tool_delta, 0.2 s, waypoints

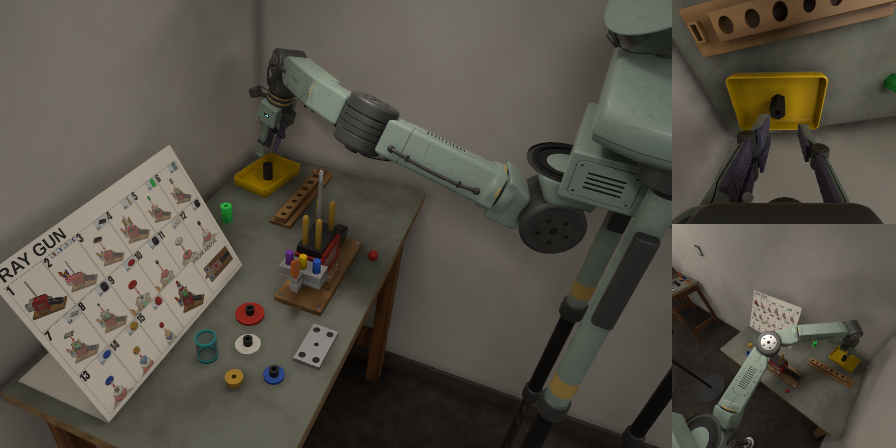R -139 692 1222, -24 96 15, -55 0 -84, 36. Base. Camera 1571, 4 61 79, 100 -6 0

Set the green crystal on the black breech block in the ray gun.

R499520486495500482500 B500500500
